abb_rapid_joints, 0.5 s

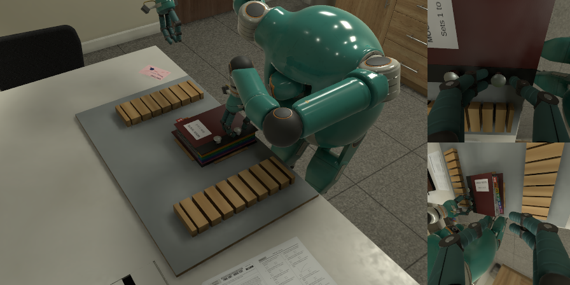R joints 97 140 -72 117 145 -86 98, 280 -411 295, 5 50 -87, -11 -86 -50, 35, tips 0 -27 145, 12 25 146, -12 26 146. L joints 110 21 -78 117 -95 87 -68, 278 -84 96, 0 -1 -100, -99 13 0, 36, tips 0 27 145, 12 -26 147, -12 -26 146. Torso joints 407. Base. Camera 983 644 947, -47 -57 -67, -77 64 0
T_ROB_R: MoveAbsJ [97.2,139.9,-72.5,116.9,145.1,-85.8,97.8], vmax, fine, tool0;
T_ROB_R: g_MoveTo 35.3;
T_ROB_R: Set_thumb [0.0,-26.7,145.5];
T_ROB_R: Set_index [11.5,25.5,146.3];
T_ROB_R: Set_middle [-11.5,26.0,146.5];
T_ROB_L: MoveAbsJ [110.2,20.8,-77.8,116.9,-94.7,87.2,-67.7], vmax, fine, tool0;
T_ROB_L: g_MoveTo 36.2;
T_ROB_L: Set_thumb [0.0,27.1,145.5];
T_ROB_L: Set_index [11.5,-26.2,146.8];
T_ROB_L: Set_middle [-11.5,-26.3,146.3];
Set_torso [407.4];
Set_base [0.0,0.0,0.0];

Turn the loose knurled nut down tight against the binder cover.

T_ROB_R: MoveAbsJ [97.2,139.9,-72.4,116.9,145.0,-85.8,97.9], vmax, fine, tool0;
T_ROB_R: g_MoveTo 36.0;
T_ROB_R: Set_thumb [0.0,-27.3,145.4];
T_ROB_R: Set_index [11.5,25.4,146.2];
T_ROB_R: Set_middle [-11.5,26.1,146.4];
T_ROB_L: MoveAbsJ [114.0,24.0,-72.6,117.8,-88.2,90.5,-70.2], vmax, fine, tool0;
T_ROB_L: g_MoveTo 56.2;
T_ROB_L: Set_thumb [0.0,40.1,145.5];
T_ROB_L: Set_index [11.5,-39.2,146.8];
T_ROB_L: Set_middle [-11.5,-38.3,146.3];
Set_base [-0.2,0.0,0.0];
